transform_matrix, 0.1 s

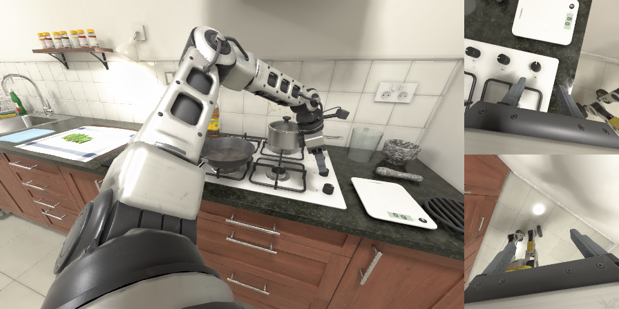R 388 -308 285, 0 0 -100, 0 -100 0, 110. L 558 394 147, 39 -19 -90, -68 -72 -15, 62. Camera 81 82 424, 40 79 -46, 89 -45 0
right matrix: 1.000 0.001 0.001 0.388 0.001 -1.000 0.000 -0.308 0.001 0.000 -1.000 0.285; gripper: 0.110
left matrix: 0.621 -0.680 0.391 0.558 -0.670 -0.719 -0.187 0.394 0.408 -0.146 -0.901 0.147; gripper: 0.062

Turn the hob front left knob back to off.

right matrix: 1.000 0.001 0.000 0.389 0.001 -1.000 0.000 -0.308 0.000 0.000 -1.000 0.285
left matrix: 0.752 -0.491 0.440 0.592 -0.450 -0.870 -0.203 0.400 0.483 -0.045 -0.875 0.119
